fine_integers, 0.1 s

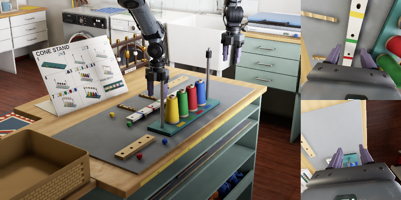R 183 -339 187, 0 0 -100, -100 0 0, 51. L 372 -10 73, 0 -1 -100, -100 0 0, 61. Base. Camera -615 1397 742, 55 -75 -37, -81 -59 -1
18255,-33862,18700,-22202,22200,-14,5064,37167,-977,7348,22146,-22184,7,6093,0,0,0

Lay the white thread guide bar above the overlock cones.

18230,-33872,18704,-22206,22199,-12,5064,37214,-959,5133,22205,-22246,38,6093,-11,-16,-2
